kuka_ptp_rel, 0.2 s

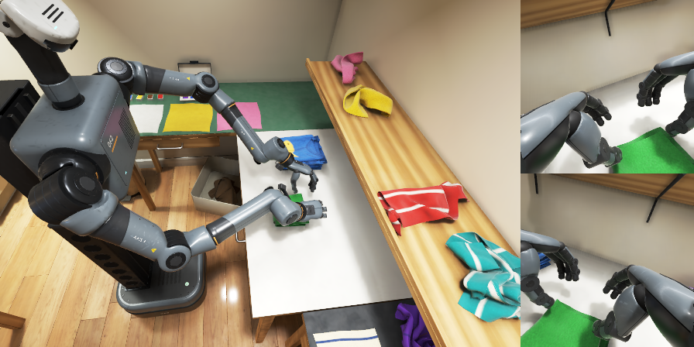R joints 29 13 -22 75 20 -46 36, 714 -95 887, 14 40 -91, 99 -4 14, 50, tips 17 13 124, 27 80 125, 6 80 124, -16 80 121. L joints 67 33 -97 66 23 -19 109, 723 7 882, 11 -41 -91, -99 3 -13, 50, tips 17 -13 124, 27 -80 125, 6 -80 125, -16 -80 121. Torso joints 722. Base. Camera 413 -574 1721, 13 63 -77, 99 -14 5

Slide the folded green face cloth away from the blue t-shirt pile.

R: PTP_REL {A1 0.17, A2 0.11, A3 0.11, A4 0.05, A5 0.43, A6 -0.17, A7 -0.15}
R: GRIP(50.5)
L: PTP_REL {A1 0.00, A2 0.13, A3 0.31, A4 0.12, A5 -0.14, A6 0.00, A7 -0.02}
L: GRIP(50.4)
